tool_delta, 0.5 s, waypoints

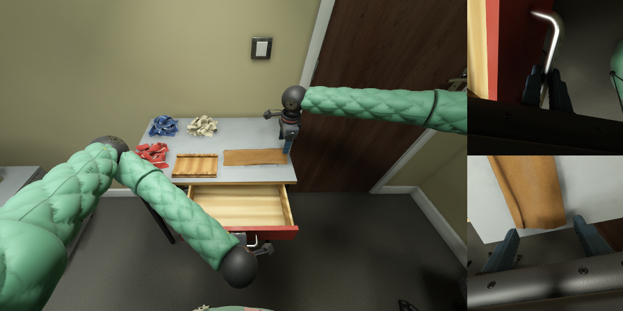R 208 548 590, 0 100 0, -2 0 100, 75. L 13 686 227, 0 86 50, 1 50 -86, 12. Base. Head 0 46. Camera 1419, 0 72 69, 100 0 0

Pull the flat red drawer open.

R500500500 L500513493499500502489 B500500500
